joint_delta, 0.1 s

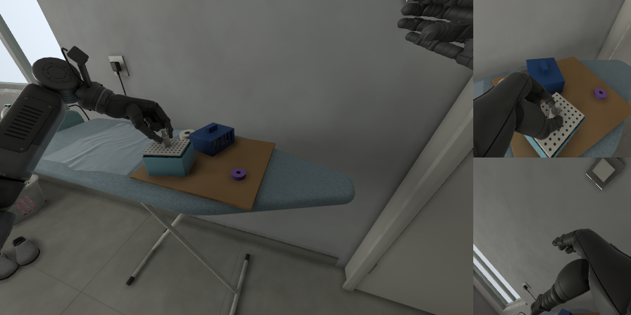R joints 79 43 -4 113 -111 51 -94, 554 -213 1202, 31 94 11, 88 -33 35, 96, tips 15 -12 123, 21 106 124, 4 106 125, -13 107 122, -28 104 102. L joints 104 41 -43 61 106 -91 10, 634 228 983, -32 -58 -75, -88 48 -1, 6, tips 16 -32 124, 16 -62 125, 7 -45 62, -10 -43 56, -22 -42 51. Torso joints 99. Camera 250 7 1178, 83 8 -55, 8 -100 -2

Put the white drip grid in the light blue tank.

L492503501505500504498494t501489497i502512497m500500500r500500500l500500500
